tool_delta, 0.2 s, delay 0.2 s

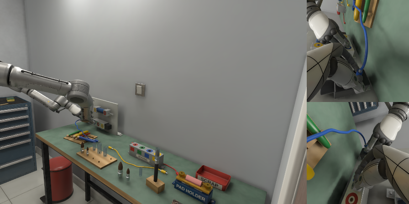R -456 505 1365, 38 78 49, -80 1 60, 0, tips 18 43 122, 20 56 123, 7 47 74, -11 44 66. L -563 508 1451, 38 74 56, -81 -2 58, 3, tips 17 -36 122, 19 -61 123, 7 -49 68, -11 -46 58. Base. Camera 567, 1 22 98, 100 -6 0

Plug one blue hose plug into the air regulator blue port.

R500499501500500500501t500501499i501498499m500500501r500500501 L496499508483504514497t504466484i507527479m500500500r500499502
